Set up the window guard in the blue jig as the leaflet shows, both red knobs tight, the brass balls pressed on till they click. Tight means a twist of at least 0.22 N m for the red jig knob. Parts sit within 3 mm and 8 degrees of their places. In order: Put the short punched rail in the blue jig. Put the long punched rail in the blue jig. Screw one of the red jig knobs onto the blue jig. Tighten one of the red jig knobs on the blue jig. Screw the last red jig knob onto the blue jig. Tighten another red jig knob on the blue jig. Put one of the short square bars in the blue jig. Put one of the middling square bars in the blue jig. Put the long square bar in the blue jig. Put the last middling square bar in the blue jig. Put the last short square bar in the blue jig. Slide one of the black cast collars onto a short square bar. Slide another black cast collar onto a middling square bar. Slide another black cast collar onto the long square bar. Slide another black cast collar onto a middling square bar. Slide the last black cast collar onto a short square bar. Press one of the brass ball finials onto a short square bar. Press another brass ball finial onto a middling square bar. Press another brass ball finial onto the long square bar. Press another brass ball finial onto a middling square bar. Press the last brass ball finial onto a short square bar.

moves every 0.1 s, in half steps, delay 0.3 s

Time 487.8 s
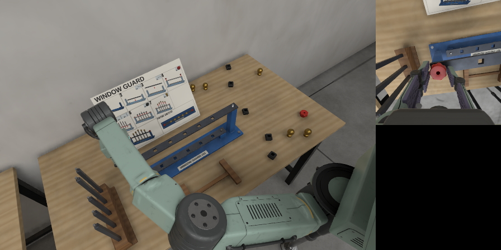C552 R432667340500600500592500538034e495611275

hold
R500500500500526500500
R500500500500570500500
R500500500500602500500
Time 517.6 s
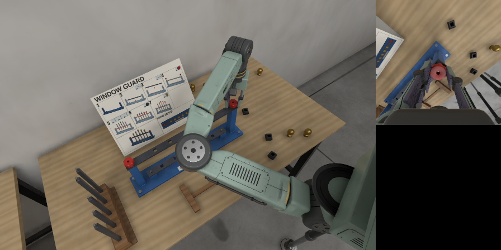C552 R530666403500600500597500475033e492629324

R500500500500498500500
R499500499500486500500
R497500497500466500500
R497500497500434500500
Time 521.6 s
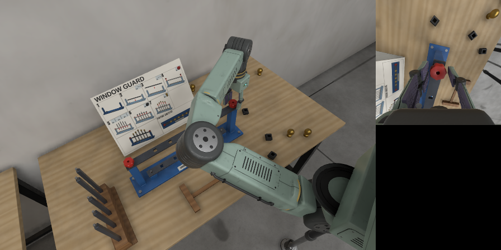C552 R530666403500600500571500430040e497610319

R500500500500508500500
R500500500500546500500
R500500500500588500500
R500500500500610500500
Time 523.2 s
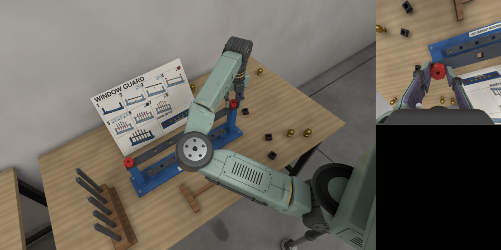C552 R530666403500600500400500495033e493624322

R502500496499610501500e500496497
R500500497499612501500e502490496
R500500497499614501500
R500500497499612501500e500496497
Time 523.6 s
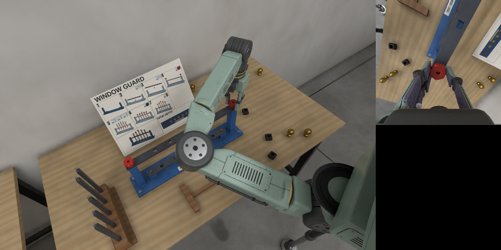C552 R530666403500600500422500563033e493624323

R500498497499612501500
R500498497499610501500e500500500
R500498497499612501500e502490496
R500498497499610501500
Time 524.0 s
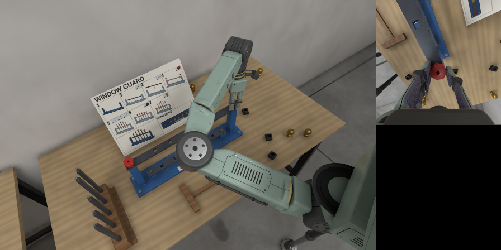C552 R530666403500600500505500600033e493624323

R499498499499612501500e500498500
R499498499499614501500e501492499
R499498499499610501500
R499498499499612501500
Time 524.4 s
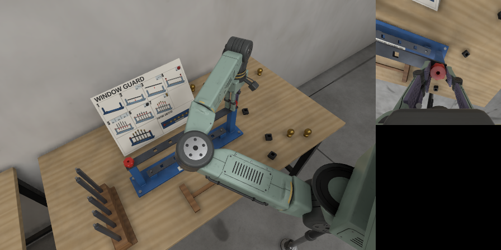C552 R530666403500600500577500564033e493624323

R499498499499604501500
R500498500500566500500
R500498500501524501500
hold
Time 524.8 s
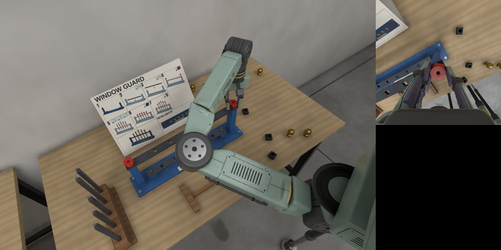C552 R530666403500600500600500497033e492626323

hold
R500498500500498500514
hold
hold
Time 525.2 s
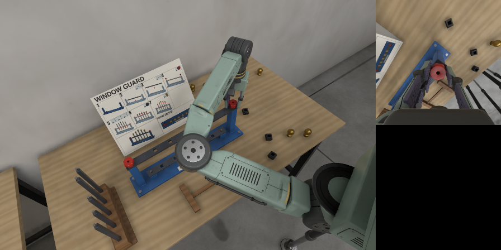C552 R530666403500600500594500467033e492629324

hold
R500502500501498501500
R500504500500486500500
R500504500500466500500
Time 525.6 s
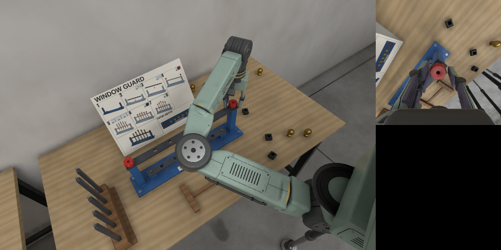C552 R530666403500600500595500468047e492628324

R500504500500434500500
R500502500500406500500
R500500500500394500500
R500500500500390500500
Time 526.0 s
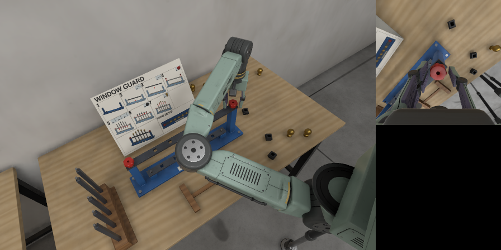C552 R530667403500600500598500480047e492628324

R500498500500390500500e509460486
R500498500500390500500
R500498500501392499500
R500500500503392500500e507476490
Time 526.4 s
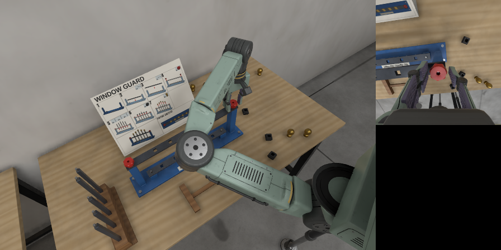C552 R530667403500600500586501551047e493622322

R499500499500392500500e500496497
R500500500500392500500
R500500500500394500500e499504501
R500500500500390500500
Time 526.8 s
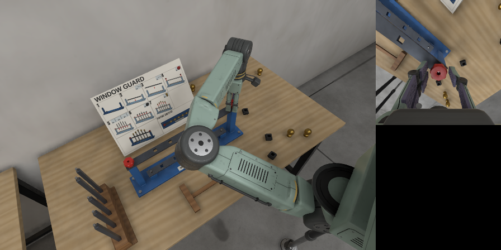C552 R530667403499600500520500598047e495615320

R500500500501392499500e499504499
R500500500501390501500e499502499
R500500500500394500500e497510503
R500500500500392500500e499504501
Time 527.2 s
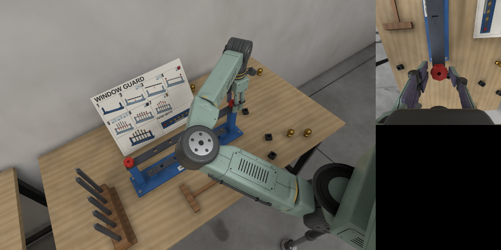C552 R530667403500600500435500576047e495614320

R500500500500390500500e501498501
R500500500500390500500e499502501
R501500501500392500500
R500500500500390500500e499502499
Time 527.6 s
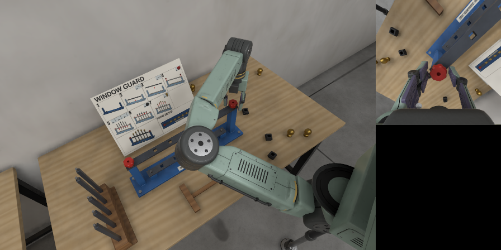C552 R530667403500600500401500516047e495616320

R500500500501390501500e499502499
R500502500500392500500e499504499
R500500500500392500500e500500500
R500498500500390500500e501496499
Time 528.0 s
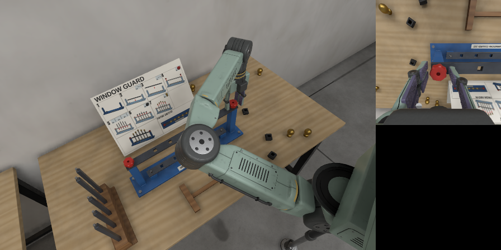C552 R530667403500600500422499438047e495615320

R500498500500390500500e499502499
R500500500500390500500
R500502500500392500500e507478493
R500500500501400501500
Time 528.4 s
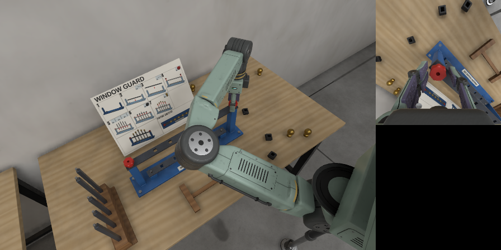C552 R530667403500600500490500401047e495615320

R500500500500438500500
R500500500500476500500
hold
R500500500500500500460
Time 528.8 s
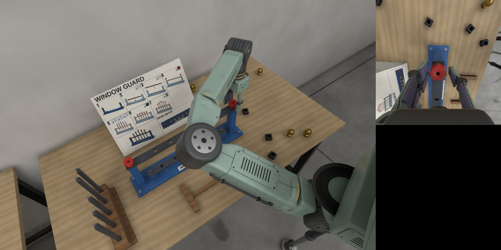C552 R530667403499600500569500427047e497610319

R500500500500500500460
R500500500500500500460
R500500500500502500460
R501500499500502500465
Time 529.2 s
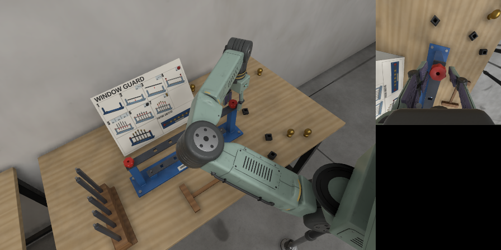C552 R530667403499600500572500431044e497610319

hold
hold
hold
R501500499500508500500
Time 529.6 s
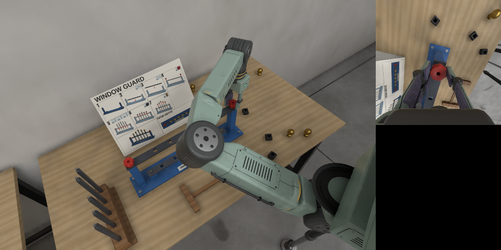C552 R530667403499600500572501430033e497610319

R501500499500546500500
R501500499500588500500
R501500499500606500500
R501500499499614499500e485544511
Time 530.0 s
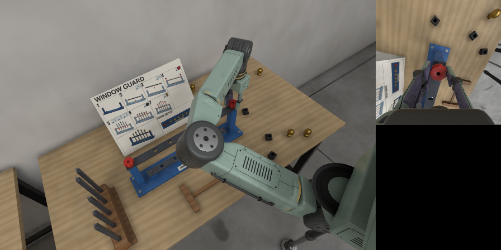C552 R530667403499600500570500429033e497610319

R501500499499612499500
R501500499500614500500
R501500499499612501500
R501500499499614501500
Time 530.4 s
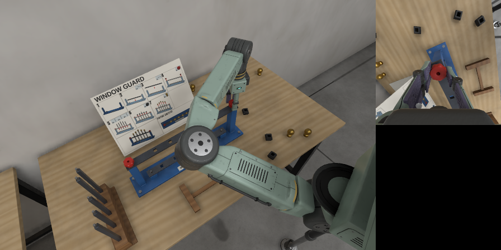C552 R530667403499600500506500400033e494617320

R501498499497612500500e498508504
R501498499497612500500
R501498499499614501500e499506501
R501498499500614500500e502492496
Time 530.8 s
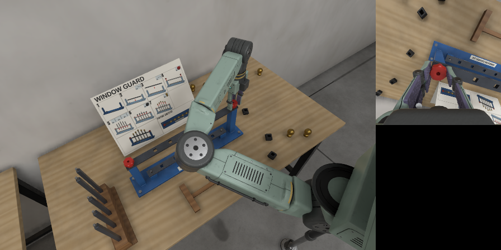C552 R530667403499600501429500429033e493624322

R501498499500614500500
R500498497499612501500e500498500
R500498497499612501500e501492499
R501498499500610500500
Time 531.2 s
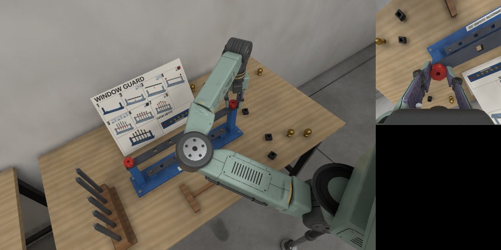C552 R530667403500600500401500514033e493624322

R501498499500612500500e501496499
R501498499500614500500
R500498497499612501500e500502503
R500498497499614501500e501490499
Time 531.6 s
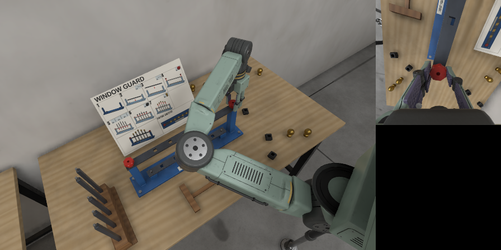C552 R530667403500600500435500576033e493625323

R500498497500614500500
R500498497500610500500e500498497
R500498497499612501500e503492500
R500498497499612501500
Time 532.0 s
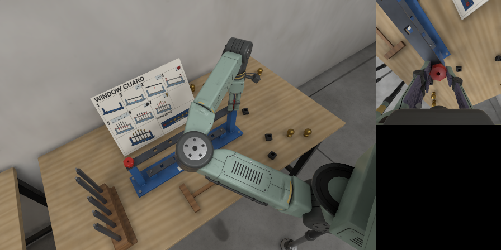C552 R530667403500600500515500599033e493624322

R500498497499612501500e501494499
R500498497499612501500
R500498497499612501500e498510504
R500498497499604501500
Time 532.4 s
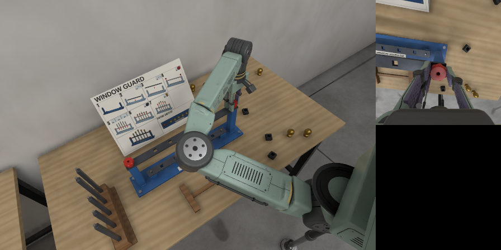C552 R530667403500600500588500548033e493624322

R500498497499564501500
R500498497500524500500
R500498497500504500500
hold
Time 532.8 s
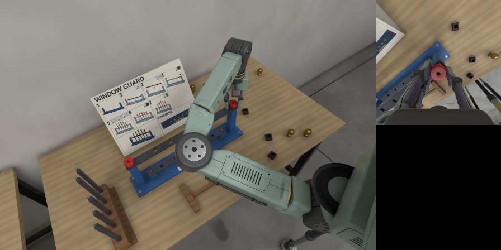C552 R530667403500600500598500479033e492626323

R500498497500500500514
hold
hold
R500498500
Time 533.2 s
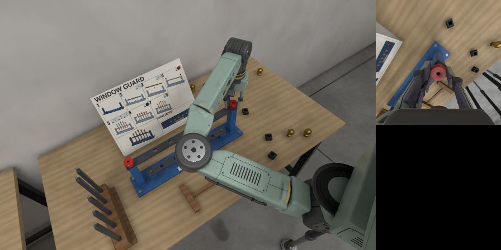C552 R530667403500600500595500469033e492627323

hold
hold
R500500500500492500500
R500500500500454500500
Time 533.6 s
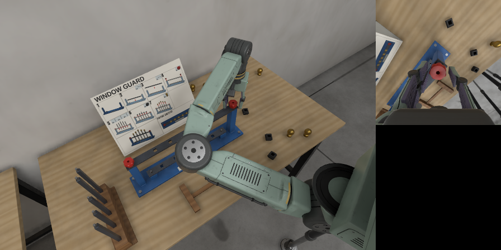C552 R530667403500600500595500469047e492627323

R500500500500412500500
R500500500500392500500
R500500500500388500500
R499500501500390500500
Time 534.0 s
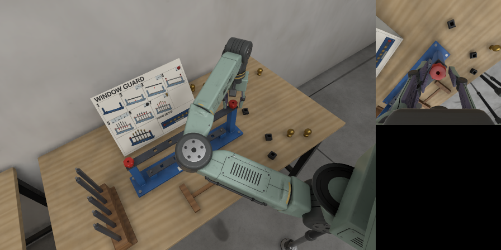C552 R530667403500600500600500491047e492625323

R500500500500390500500
R500500500500390500500
R500500500500390500500e506478492
R500498500500390500500e503490494
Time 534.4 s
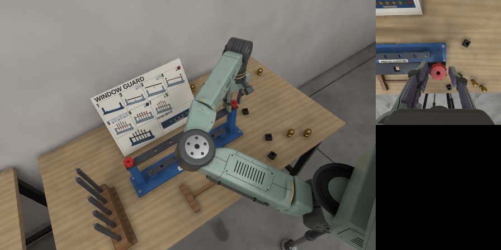C552 R530667403500600500573500568047e494618321

R500500500501388499500e502492496
R500500500501390501500e499502499
R500500500500388500500e500500500
R500500500500390500500e498508504
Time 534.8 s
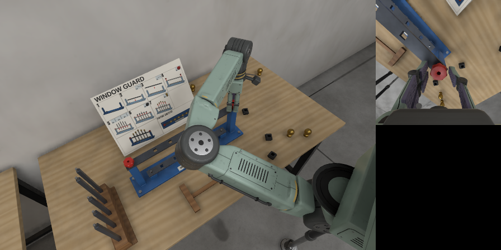C552 R530667403500600500500500600047e495615320

R500500500500390500500
R500500500501388499500e497504497
R500498500501388501500e499500499
R500500500500388500500e500500500
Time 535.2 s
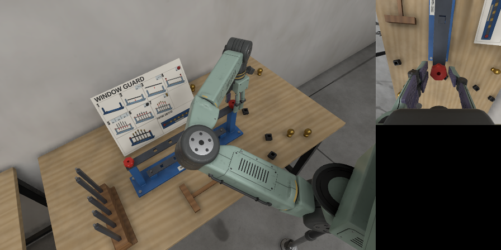C552 R530667403500600500426500567047e495615320

R500500500500388500500e500498497
R500500500500390500500e499506501
R500500500500390500500e499504501
R500500500500390500500e501496499
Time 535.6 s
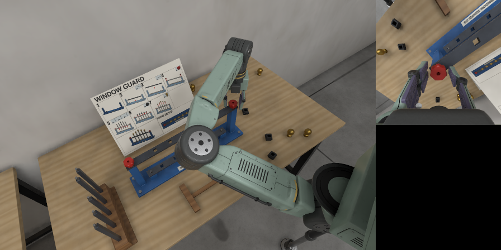C552 R530667403500600500401500489047e495615320

R500500500500388500500e500500500
R500500500500390500500e501496499
R500500500500388500500e499504501
R500500500500390500500e500498500
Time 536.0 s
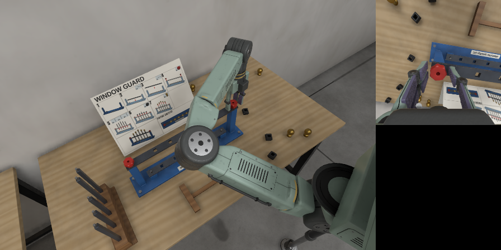C552 R530667403500600500441500419047e495615320

R501500501500390500500e500500500
R500500500501390501500e500500500
R500500500500398500500
R500500500500434500500
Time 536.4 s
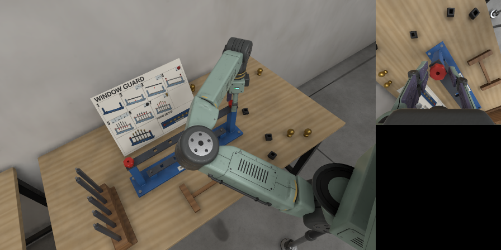C552 R530667403500600500520500402047e495615320

R500500500500476500500
hold
R500500500500500500460
R500500500500500500460
